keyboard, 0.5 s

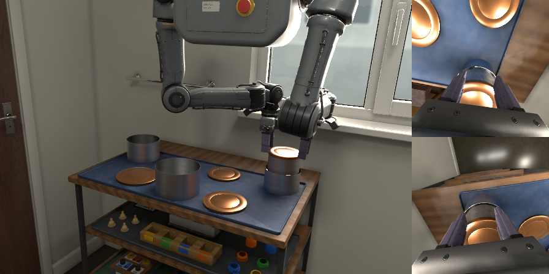R 378 413 1180, -7 100 3, -42 0 -91, 57. L 252 411 1238, 1 100 0, 41 0 91, 57. Base. Camera 576, 1 29 96, 100 -3 0

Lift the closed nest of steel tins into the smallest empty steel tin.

R> f54 x1 L> f55 x1
